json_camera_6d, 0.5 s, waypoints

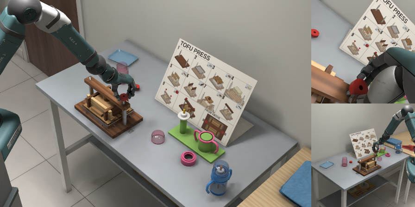R -129 -30 1835, -1 76 65, 86 -33 40, 27, tips 14 25 124, 21 68 125, 4 66 125. Base. Camera 2137, 1 -76 -65
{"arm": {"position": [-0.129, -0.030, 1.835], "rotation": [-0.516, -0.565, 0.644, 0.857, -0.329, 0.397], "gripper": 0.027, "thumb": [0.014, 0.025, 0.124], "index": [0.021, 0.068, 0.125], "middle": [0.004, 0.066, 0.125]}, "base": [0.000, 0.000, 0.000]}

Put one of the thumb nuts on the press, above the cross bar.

{"arm": {"position": [-0.130, -0.023, 1.843], "rotation": [-0.515, -0.567, 0.643, 0.857, -0.331, 0.395], "gripper": 0.012, "thumb": [0.015, 0.036, 0.121], "index": [0.021, 0.062, 0.123], "middle": [0.004, 0.062, 0.124]}, "base": [0.000, 0.000, 0.000]}
